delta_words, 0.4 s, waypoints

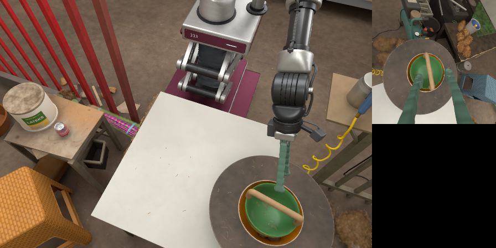R 264 709 258, 9 85 -52, -48 -42 -77, 60. Camera 1519, 0 85 52, 100 0 0

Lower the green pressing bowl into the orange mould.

done
